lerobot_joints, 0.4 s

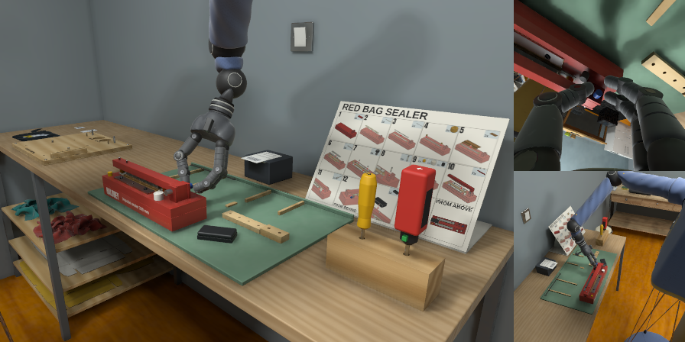R joints 91 15 -129 88 -68 28 -150, 632 -106 99, -49 -11 -86, 58 -78 -23, 17, tips 0 -21 177, 15 17 178, -15 20 178. Torso joints 893. Camera 260 -917 406, 54 79 -30, 82 -57 0
{"j1.pos": 91.1, "j2.pos": 15.0, "j3.pos": -129.0, "j4.pos": 88.2, "j5.pos": -67.8, "j6.pos": 27.8, "j7.pos": -150.4, "grip.pos": 11, "thumb_x.pos": 0.0, "thumb_y.pos": -20.7, "thumb_z.pos": 176.7, "index_x.pos": 15.2, "index_y.pos": 17.2, "index_z.pos": 177.5, "middle_x.pos": -15.2, "middle_y.pos": 19.9, "middle_z.pos": 178.2, "t1.pos": 893.4}

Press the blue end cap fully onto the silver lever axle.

{"j1.pos": 91.5, "j2.pos": 14.8, "j3.pos": -128.9, "j4.pos": 87.7, "j5.pos": -68.1, "j6.pos": 28.4, "j7.pos": -150.8, "grip.pos": 11, "thumb_x.pos": 0.0, "thumb_y.pos": -20.7, "thumb_z.pos": 176.4, "index_x.pos": 15.2, "index_y.pos": 18.5, "index_z.pos": 177.6, "middle_x.pos": -15.2, "middle_y.pos": 19.4, "middle_z.pos": 177.9, "t1.pos": 893.5}
